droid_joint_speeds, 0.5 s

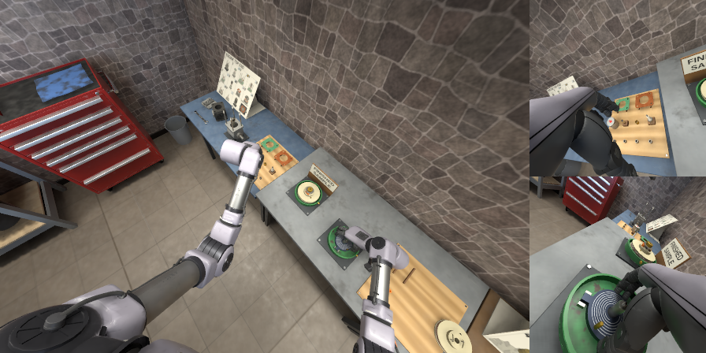R joints 10 13 77 47 -70 -65, 478 -278 30, 0 1 -100, 56 83 0, 71, tips 15 3 124, 24 90 125, 5 87 125, -12 43 56, -28 40 51. L joints 25 -8 92 -7 -79 0, 605 223 243, 0 0 -100, -100 0 0, 96, tips 15 12 123, 26 -105 124, 5 -106 125, -16 -106 122, -40 -102 103. Torso joints 790. Base. Camera 221 23 897, 45 17 -88, 36 -93 0

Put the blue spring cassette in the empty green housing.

[0.00, 0.01, -0.01, 0.01, 0.00, -0.01, 0.42, 0.000, 0.000, 0.000, 0.000, 0.000, 0.000, 0.000, 0.000, 0.000, 0.000, 0.000, 0.000, 0.000, 0.000, 0.000, 0.00, 0.00, 0.00, 0.00, 0.00, 0.00, 0.00, 0.000, 0.000, 0.000, 0.000, 0.000, 0.000, 0.000, 0.000, 0.000, 0.000, 0.000, 0.000, 0.000, 0.000, 0.000, 0.000, 0.000, 0.000, 0.000]
